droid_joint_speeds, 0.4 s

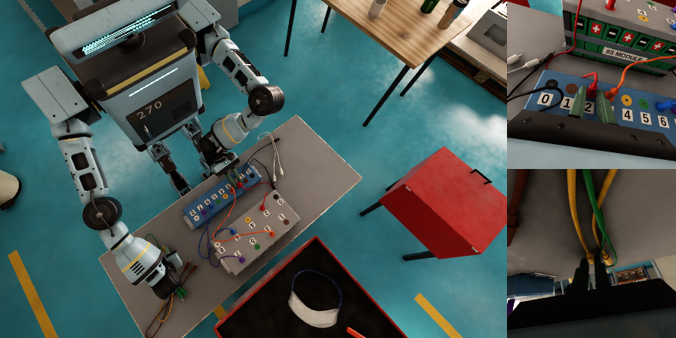R joints 72 24 -90 31 98 -103 17, 433 -323 20, -65 11 -75, -16 -99 0, 12. L joints 95 5 -142 117 -162 85 -36, 396 76 64, 78 0 -62, 1 -100 0, 19. Torso joints 514. Base. Camera 734 -132 1149, -29 26 -92, 63 77 2

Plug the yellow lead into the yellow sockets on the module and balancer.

[0.01, 0.04, 0.01, 0.08, 0.00, 0.00, 0.04, 1.00, 0.01, 0.00, 0.01, 0.02, 0.01, 0.01, 0.00, 0.76, -0.001, 0.000, 0.000, 0.000]
